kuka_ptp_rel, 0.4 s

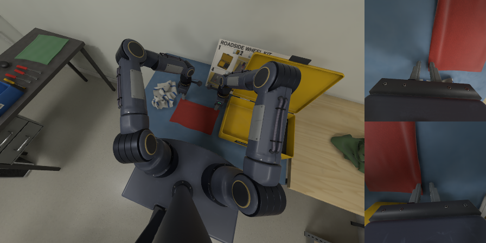R joints -18 72 -8 75 -13 47 -64, 513 -43 21, -14 0 -99, 99 0 -14, 22. L joints 21 68 30 81 -60 60 -53, 515 190 20, -14 0 -99, -99 0 14, 22. Torso joints 576. Base. Head 21 67. Camera 29 22 786, 36 14 -92, 35 -94 0

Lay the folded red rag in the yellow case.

R: PTP_REL {A1 -4.84, A2 -10.60, A3 -1.39, A4 8.03, A5 -2.20, A6 -2.62, A7 2.09}
L: PTP_REL {A1 -0.42, A2 -11.22, A3 2.24, A4 9.68, A5 -0.53, A6 -2.62, A7 6.35}
